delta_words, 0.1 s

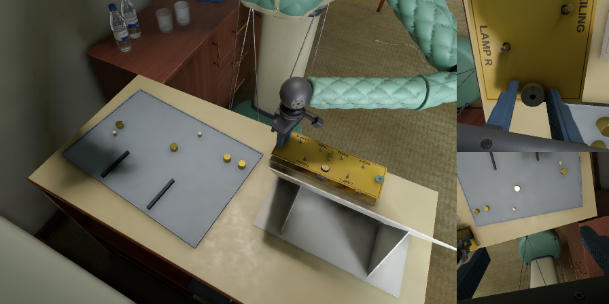R -221 296 664, 0 100 0, -85 0 53, 110. L 189 771 596, 0 100 0, -66 0 -75, 35. Camera 1660, 1 82 58, 100 -1 0

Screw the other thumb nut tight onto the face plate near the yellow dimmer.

R right 0 L down 1 ccw 26
